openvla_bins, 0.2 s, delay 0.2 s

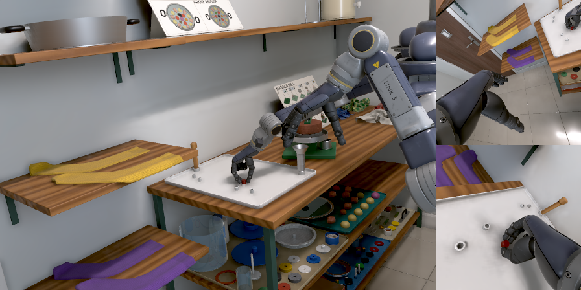R 98 130 1516, 9 96 27, -95 1 30, 14, tips 15 31 124, 24 61 125, 6 60 125, -10 40 66, -21 39 60. L 221 -11 917, 10 96 27, 93 1 -36, 96, tips 15 12 123, 21 -106 124, 4 -106 125, -13 -107 122, -28 -104 102. Base. Camera 567, -9 -96 -27

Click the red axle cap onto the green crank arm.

128 128 128 128 128 128 0 128 134 126 128 128 128 128 126 127 128 128 127 128 128 127 128 128 128 128 128 128 255 128 128 128 128 128 128 128 128 128 128 128 128 128 128 128 128 128 128
